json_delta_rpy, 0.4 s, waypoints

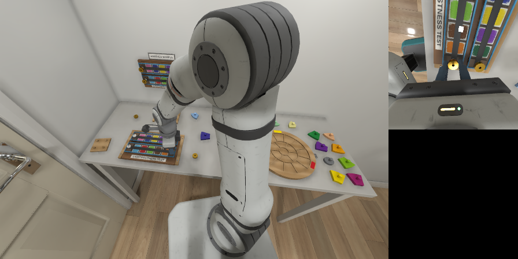R 390 184 872, 1 1 -100, 100 -6 1, 25. Base. Camera 1 138 1444, 65 -10 -75, -15 -99 0

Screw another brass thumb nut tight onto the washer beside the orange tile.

{"arm": {"position": {"x": 0.1, "y": -0.2, "z": 0.5}, "rotation": {"roll": 0.1, "pitch": 0.0, "yaw": -40.4}, "grip": 0.14}}
